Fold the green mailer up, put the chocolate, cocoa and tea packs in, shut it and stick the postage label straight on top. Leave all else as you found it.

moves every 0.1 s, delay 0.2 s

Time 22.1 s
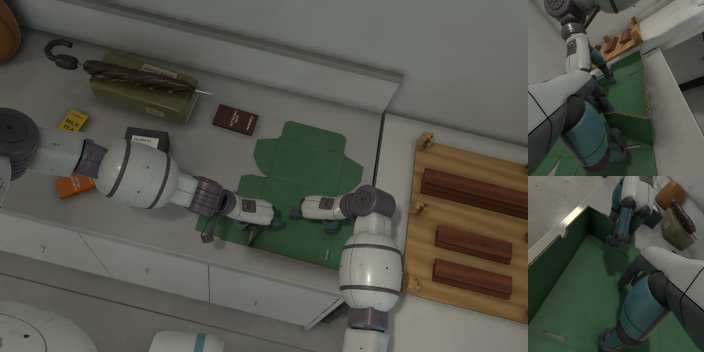C565 R566829369500600501407499536058t521504653i521611655m508554593e578779254 L530824364521598502403521492005t524461632i527427635m509446581e393724367

Rt500501500 Lm500498505
R500502500t499503500i500501500 L501500500m500498503
Ri499504500
Ri499505500
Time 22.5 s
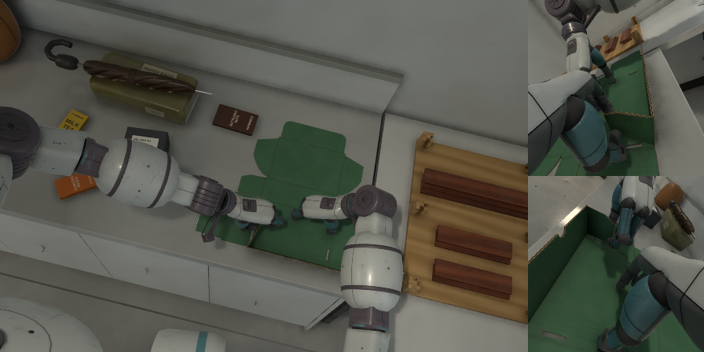C565 R566829369499600502407498536056t522502653i523604655m508554593e578779254 L530824365520598502402521492009t524463634i526421635m509446592e393724367

Ri499505500 Lt501500500
hold
R500504499i500503500 L502502497500502500500
R500510497498500499500 L509502491500509500500
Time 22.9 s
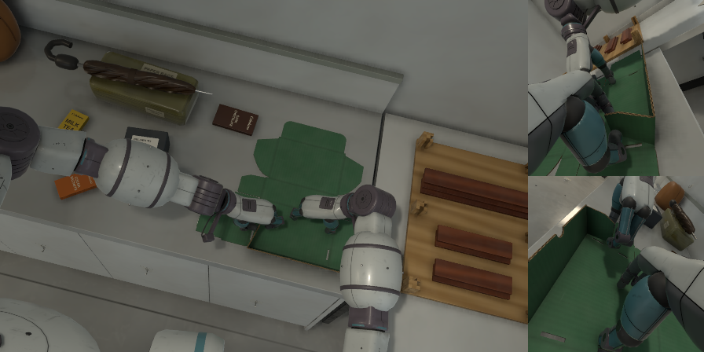C565 R566829369499600502407499536057t522505653i522609655m508554593e578779254 L530824364520598502402521492009t524463634i526421635m509446593e393724367

R500515495t500501500i500502499 L517502484499514500500t501499499
R500516495498500499500 L522505475499517500500
Ri501502500 L521509471499516500500
L513508476500511501500
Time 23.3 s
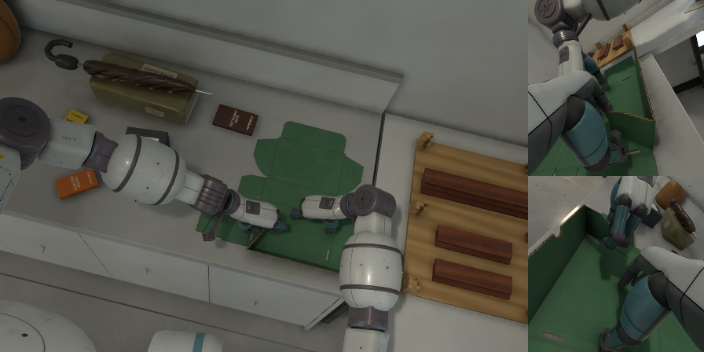C565 R566830369500600501407499537057t521505653i520611654m508554593e578778253 L535824360521598499402521506009t524463634i526421635m509446593e410709369

L504505491t500502500i500497500
Rt502499501i503500501 L497503515500496500500t500506500i499494500
Rt503498501i504499501 L493502534499490500500t500511500i499491500
L485506538499487500500t500512501e462525505
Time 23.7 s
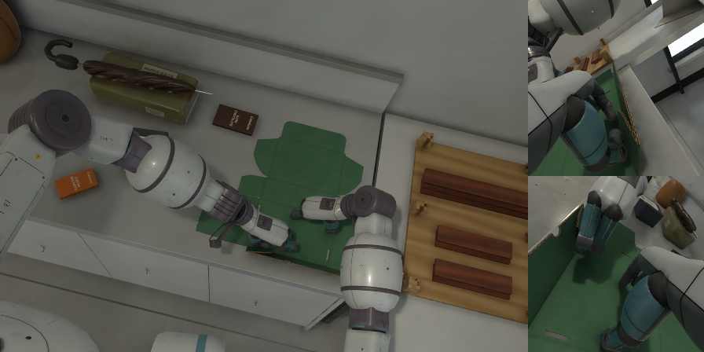C565 R566830368500600501407500537056t520506653i519612654m508554593e578778253 L539827352520598497404521518010t525463633i526420635m509446593e419705368

R499516498 L483507530500486500500t500507500e450537503
Rt503499500i504500501 L483507519500485500500t500501500e446548499
Rt503499500 L486502511501486500500t500498500e449550494
Ri504499501 L488501507501487500500
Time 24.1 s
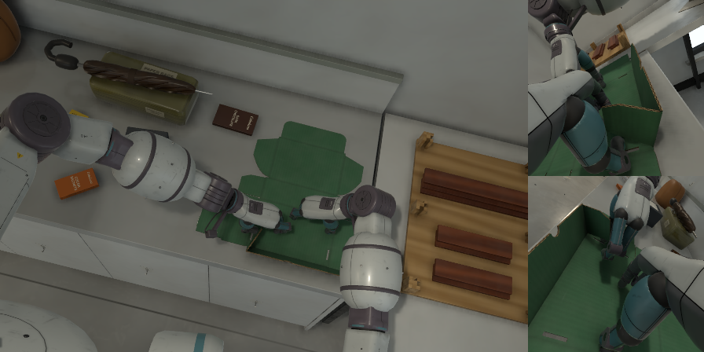C565 R566829369500600501407500537057t520506653i520611654m508554593e578778253 L532830365521598499402521499026t524475633i525412636m509446593e402718368

Rt504499500 L489501506501487500500t500499500
Ri504499501 L489502506500487500500
L490496506500489500500t500502500i500497500
Ri505499501 L493478502501497501500t500504500i500496499
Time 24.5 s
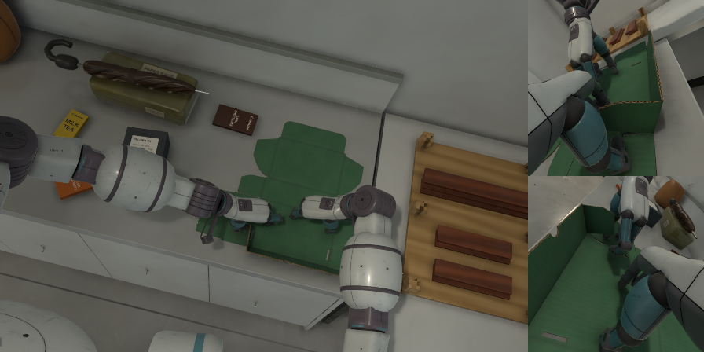C565 R566829369500600501407499537057t521505653i521611654m508554593e578778253 L527830368520598504404520480024t524473633i525412636m509446593e386736363

L497461499501504502500
L498453501500508502500e504439520
L498460507499508502500e510431520
Rt504499501 L498474523499508503500e522427517
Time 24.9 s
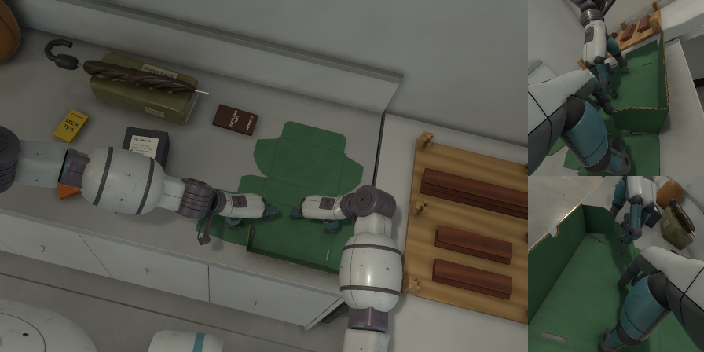C565 R566829369500600501407499537057t521505653i522611655m508554593e578778253 L523818368519598505404520478029t524476633i525408635m509446593e382725367

L499490534499508503500e534427512
L501499536499507502500e545428506
L501504532499505502500e560428498
L501505530500504502500e572431489
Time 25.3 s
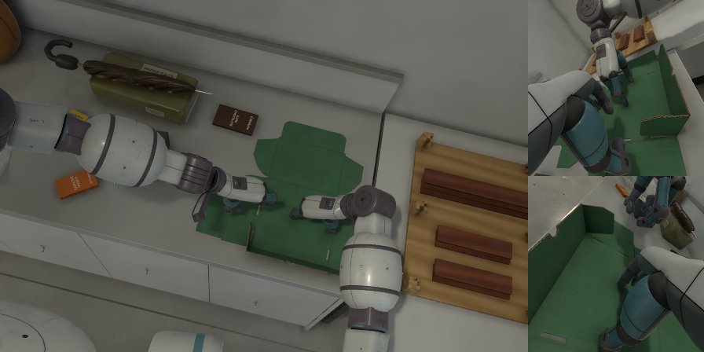C565 R566829369500600501407499537057t521505654i522611655m508554593e578778254 L522809377517599503402517489029t524476633i525408635m509446593e394697372

L501506530501504502500e569448484
Rt503500500 L500513527500505502500e546482488
Ri503499501 L499520525499505502500e519513497
L497526525500506502500e504530502
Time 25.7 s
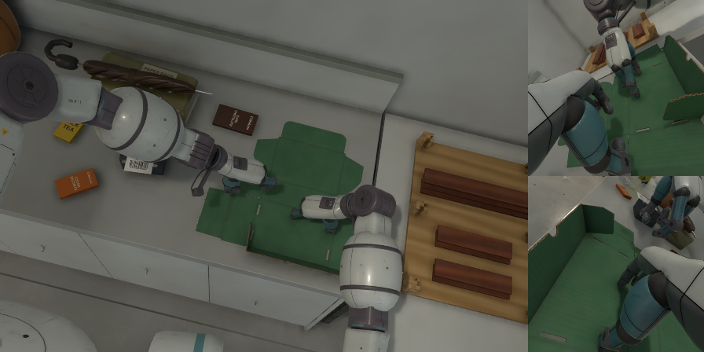C565 R566829369500600501407500537057t521506654i522611655m508554593e578778254 L521812389515599501401515496029t524476633i525408635m509446593e419678368

L497533525500507502500e501541502
Rt504499500 L498532520500506502500e502539500
L500519510e501522499
L501505504501500501500e499505500
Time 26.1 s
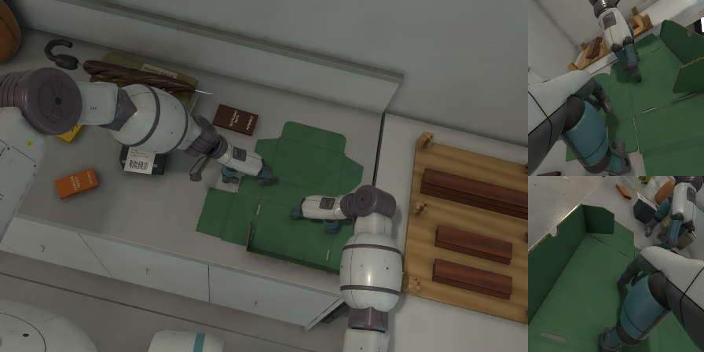C565 R566829369500600501407499537057t521505653i522611655m508554593e578779253 L519824399513599499401513505029t524476633i525408635m509446593e421693368

Ri502499501
hold
hold
Rt504499500i502499500
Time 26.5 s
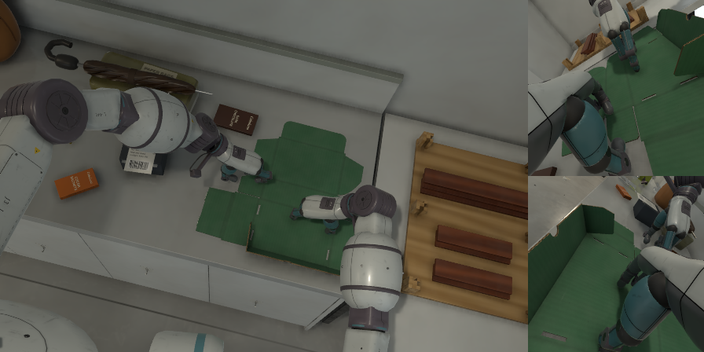C565 R566829369500600501407499537057t521505653i522611655m508554593e578778254 L519826400511599499401512506029t524476633i525408635m509446593e421694368

hold
L502503501
hold
hold
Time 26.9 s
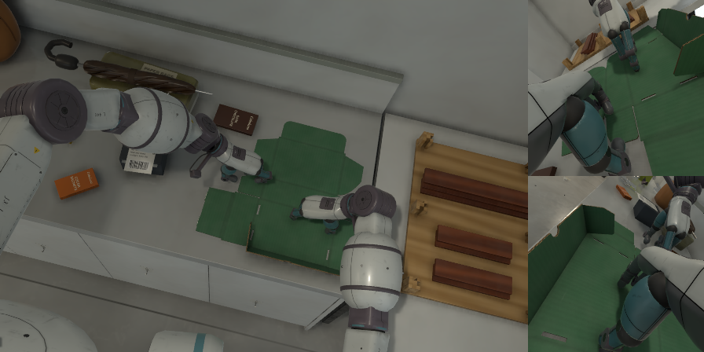C565 R566829369500600501407499537057t521505653i521611655m508554593e578778254 L519826401512599499401512506029t524476633i525408635m509446593e421694368

Rt504500500
hold
L501503501
L503514501e499515499
L504525501e498529498
L504522501e498526499
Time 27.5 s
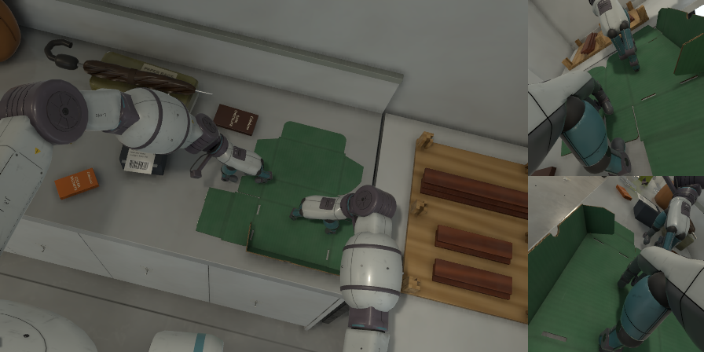C565 R566830369499600501407499537057t521505653i521611655m508554593e578778254 L519827401512599499401512506029t524476633i525408635m509446593e421696368

Ri503498500 L504509502e498511500
R498516497 L508504499e500507500
R496516498t505501501 L511503497500501500500e502507499
L510503498t499500501
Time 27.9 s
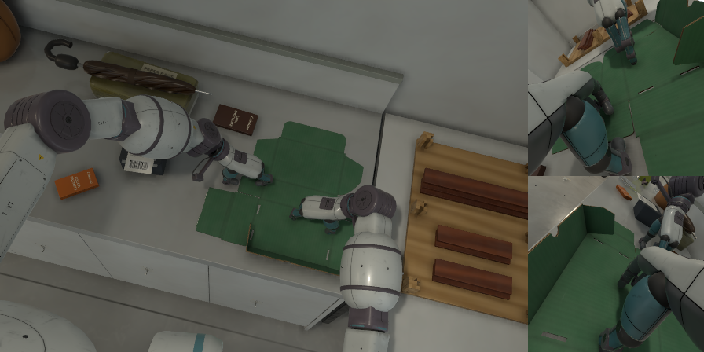C565 R566830369500600501407499537057t521505653i521611654m508554593e578778254 L521833401511599499401511506029t525476632i525408635m509446593e421702368

Lt499499501
Rt505504501 L506503498
Rt505505501i503501501 L505503499t499497500e494507501
Ri503502501 L505502499e492508501
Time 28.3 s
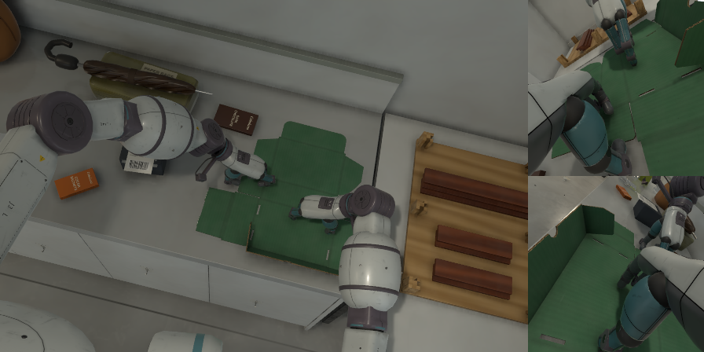C565 R565830369500600501407499537059t521502653i521608654m508554593e577779254 L522832401510599499401510507032t525479634i525408635m509446593e422703367

Rt505506501 L505501499t499496499e494506501
L506500499e496504501
Ri503502501 L506499499t499495498e496503501
Rt505506501 L506498499t499495497
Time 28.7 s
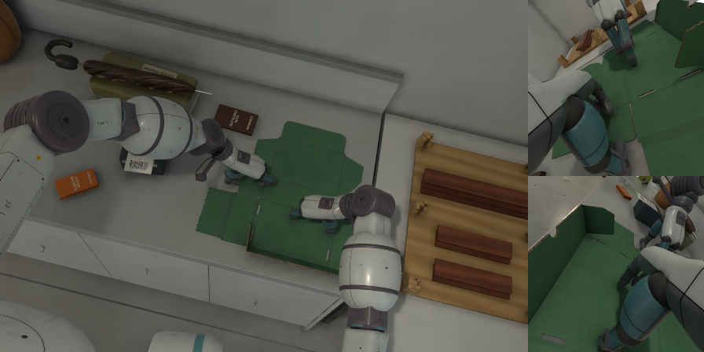C565 R566829369500600501407499537058t521503653i522609654m508554593e577779254 L522832401510599499401510507031t524478635i525408635m509446593e420704368

Ri502503501 L506496499t499494496
Rt504507501i502503501 L507495498
Rt504507500 L508495498t499494496e498500500
L508497498t499494496e497502500
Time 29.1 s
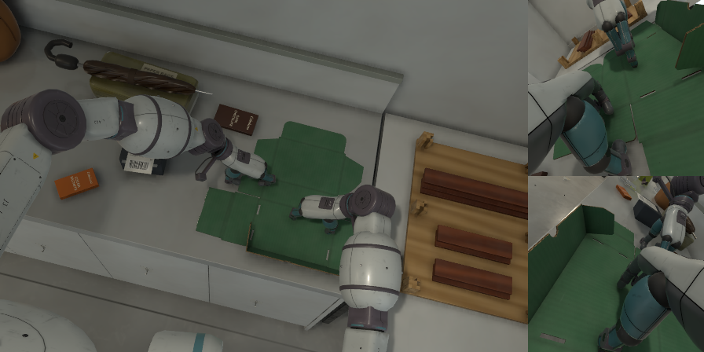C565 R566829369499600501407499537057t522504654i522609655m508554593e578779254 L522830401511599500401511507031t524478635i525408635m509446593e418703368

Ri502504500 L508497498e499501500
Rt502506500 L509496498t500494496e501499500
L511495497t500494496e501498500
Rt501506500 L512494496e502497500
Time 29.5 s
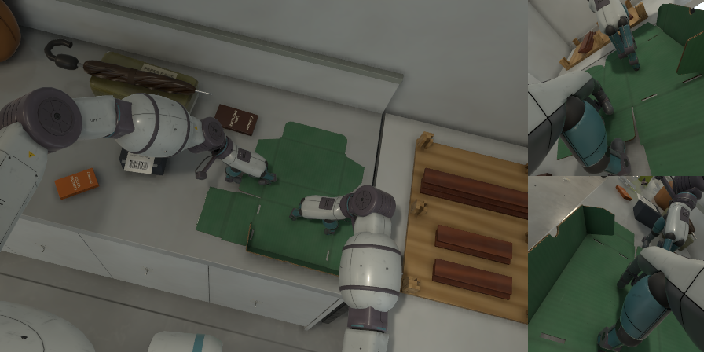C565 R566829369499600501407499537056t523505653i522609655m508554593e577779254 L523828401511599500401511507030t524477634i525408635m509446593e417703369

Ri502505499 L513493496e503496500
L517490495e505495499
Rt500505500 L520490494e506496499
R498516498t500505501 L523490493e508498498
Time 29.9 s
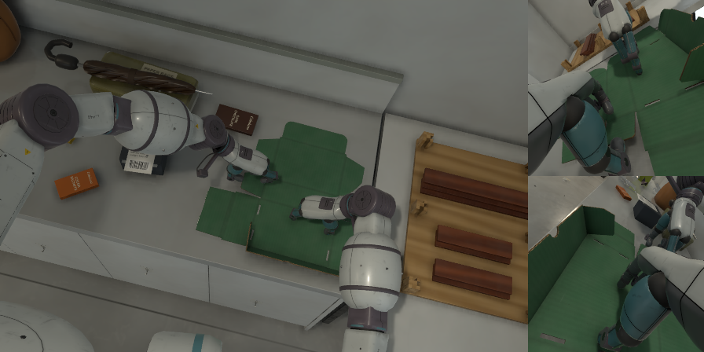C565 R566829369499600501407499537056t523506653i521609655m508554593e577779254 L524824400511599499401511507028t524475632i525408635m509446593e416700369

Ri503505500 L525494493t499498500e510501498
L527497493t499500501e513504497
L526500494t499502504e513507496
L527503494t500504505e514512495
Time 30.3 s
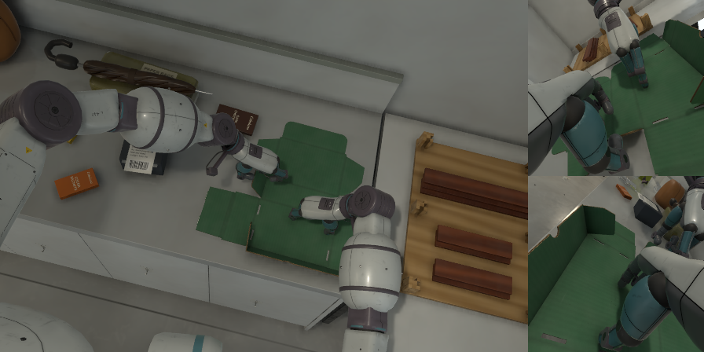C565 R566829368500600501407500537055t522507653i521611654m508554593e578779253 L532817398511599499401511507023t524470628i525408635m509446593e421698368

Rt500503500 L526507494t500505506e514516494
L524513495t500507505e514521493
Rt500502500i503503501 L522517496t500509506e512525493
L519521497t499510505e510529493
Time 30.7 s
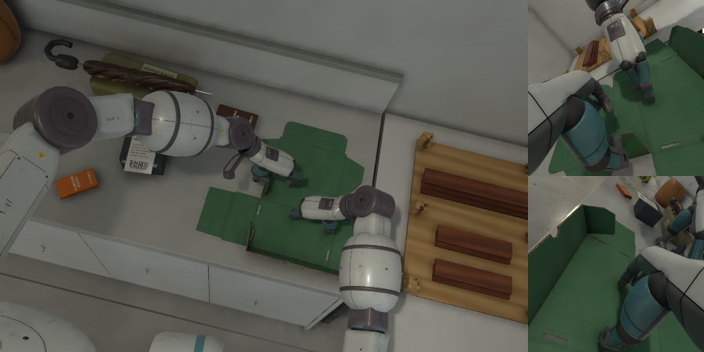C565 R566829368500600501407500537055t522507653i521611654m508554593e578778253 L543817395510599499401510507023t524470630i525408635m509446593e428702366

Rt500501500 L516523498t499512505e509530492
L513522499t499514505e506530492
L510521499t499515505e504528492
Rt499500500i503503500 L510516498t500507501e504523492
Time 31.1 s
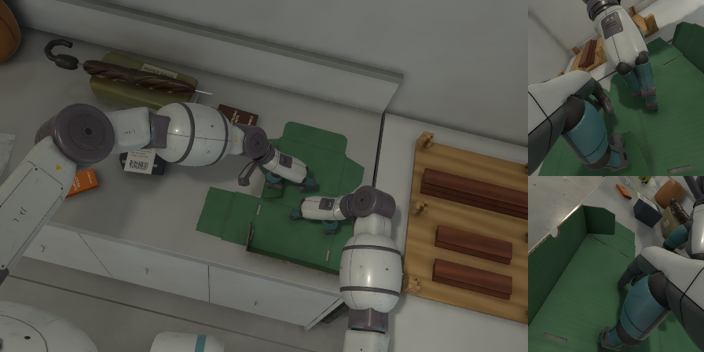C565 R566829368500600501407499537055t522507653i521611655m508554593e578779253 L551823394510599499401510507028t524475634i525408635m509446593e433713362

L508513499t501503500e503518493
R501516497 L500503501t501500499e495506500
R504516496 L492489503t501497499e485493508
R504516496t498500501 L485476506t502496498e475483514
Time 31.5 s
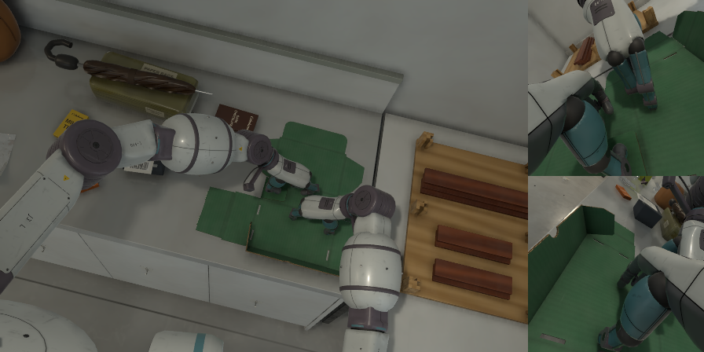C565 R566829369499600501407499537056t523506653i522610655m508554593e578779253 L554829393511599499401511507037t523484636i525408635m509446593e434720361

Rt497497501 L481472505t501495498e469482515
Ri502499501 L477469505499499500500t500495498e463481516
R501516497499499500500t497494500i502498501 L474467505e460479515
Rt497493499 L467474501499499500500e459474514
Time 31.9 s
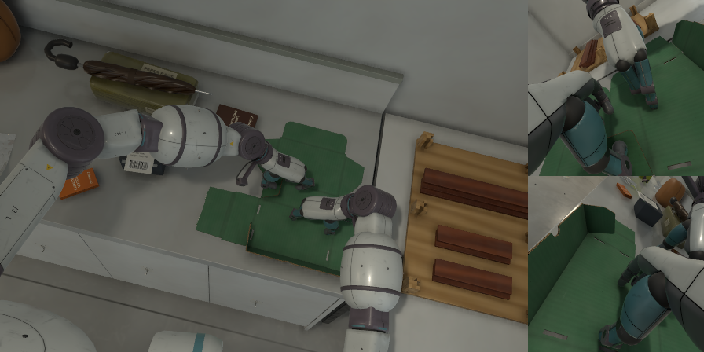C565 R567829368501600500407501537054t523510654i522614654m508554593e578778253 L546818395511599500401511507032t525479634i525408635m509446593e421711367

Rt497492499i502497501 L460484498499498500500e459472512
R501517497499499500500t497491499i502496501 L454494495e458476509
Rt497490499 L452499494499499501500e458480507
Rt497490499i502495500 L452502493499499501500e459483505
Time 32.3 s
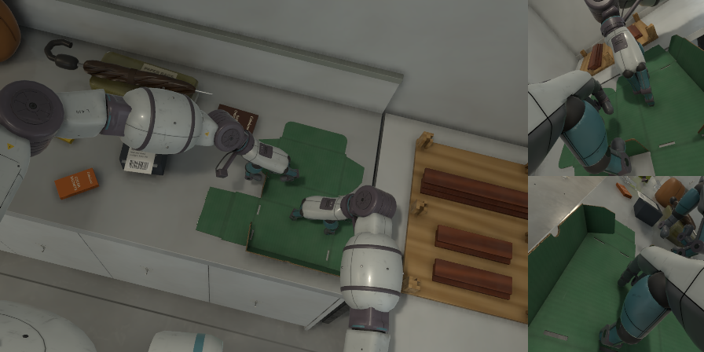C565 R567829368500600500407500538054t522510654i522614655m508554593e578778253 L531807394512599501401512504030t524477633i525408635m509446593e403699371

Rt497489499 L453503493499498501500e460485503
Ri502495500 L454505492e462487501
R503516497t497489499 L456510490499499501500
Ri502494501 L464522486498499501500
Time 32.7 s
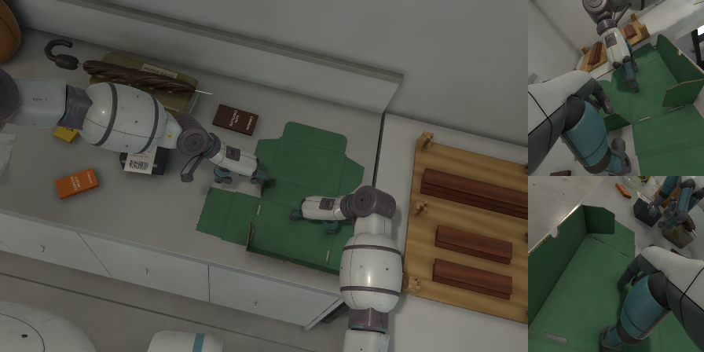C565 R566829368500600500407500538055t521508654i521613654m508554593e578778253 L510807390512599501401512502030t524477633i525408635m509446593e386691372

Rt499493499 L474533483499498501500
Rt500496499i502493501 L482542480499498501500
Rt501498499i503492501 L488541481
Rt501499499 L493529487
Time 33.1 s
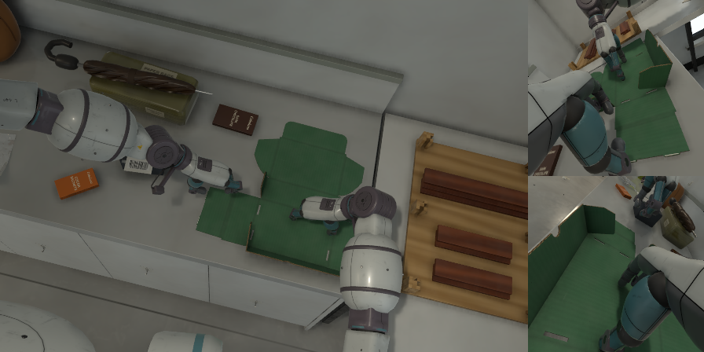C565 R566830368499600501407499538063t519500653i521613654m508554593e578778253 L495817383512599501401512499030t525477633i525408635m509446593e381692372

Rt501500500i502491501
Rt501502501i502490502 L501502501
Rt501503501i502489502
Rt502504501
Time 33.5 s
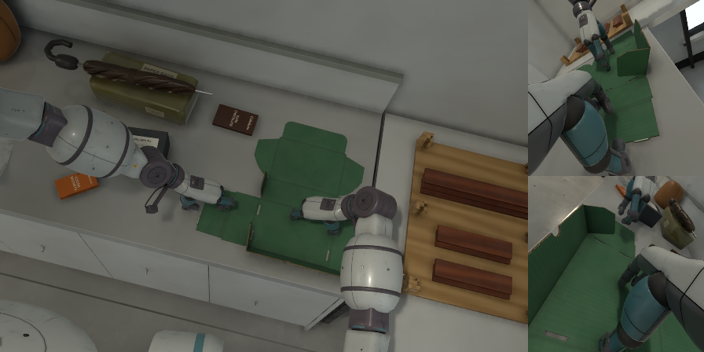C565 R567830368499600501407499537063t520500652i521614654m508554593e578778253 L493826378511599500401511499030t525477633i525408635m509446593e381695372

Rt502504501i502488501
Rt503505501 L502508501
Rt503506501i503487501 L502522500
Rt503507501 L502527499
